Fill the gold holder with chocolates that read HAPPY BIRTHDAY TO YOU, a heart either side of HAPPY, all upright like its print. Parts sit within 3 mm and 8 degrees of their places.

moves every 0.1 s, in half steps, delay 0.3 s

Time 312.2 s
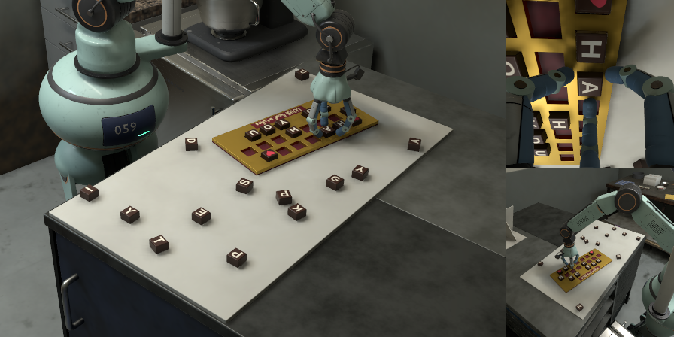C535 R545749658502600500516500401041t500472647i525514647m476514646e476637683

R522462444495508490500
R530476421491512487500
R537490405489514483500
R540500400488514481500
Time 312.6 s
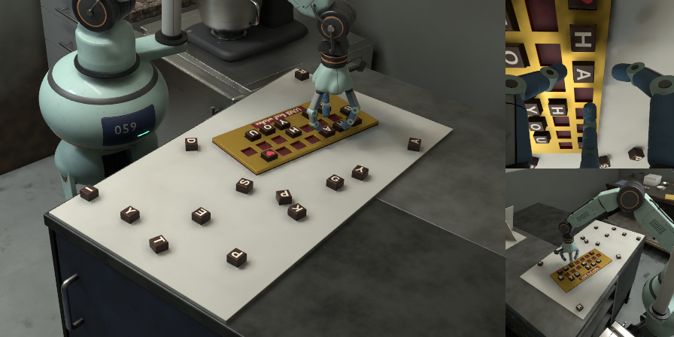C535 R546741655504600499514499401057t500463647i531518647m469518646e474634683

R540508398490512481500
R539514405490512481500
R532526419491512483500
R523532442493508489500
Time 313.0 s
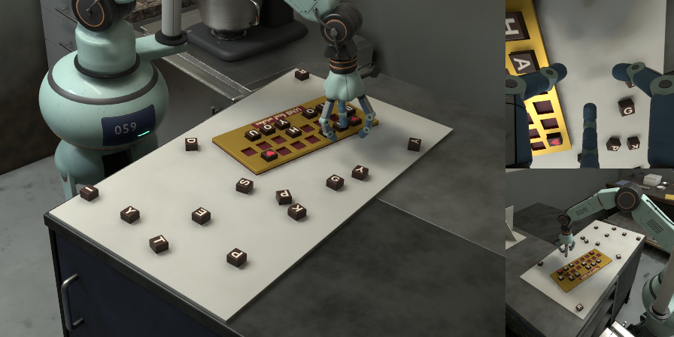C535 R554738636515599491504491401058t500463647i532519647m468519646e475639676

R513528467495504492500
R505520488
R500508498
hold
